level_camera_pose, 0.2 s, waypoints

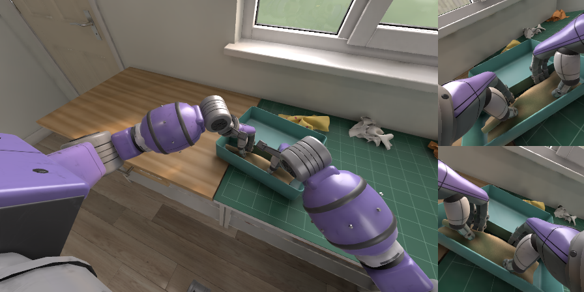R 170 459 297, -22 97 6, 56 7 83, 35, tips 14 24 124, 21 75 126, 4 73 125, -12 75 121. L 94 459 356, 12 97 -19, -67 -7 -74, 5, tips 15 -35 125, 21 -57 126, 4 -53 126, -12 -50 121. Base. Head 28 50. Camera 508, 0 77 64, 100 0 0
R542615324478597506556507583035t500500500i500500500m500500500r500500500 L523615339512597481433493426005t500500500i500500500m500500500r500500500 B500500500 E500500

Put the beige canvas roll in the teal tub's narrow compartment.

R542615324478597506556507583055t501486500m499512501r499503500 L523615339512597481433493426003i500501500m500501500r500501500 E499500
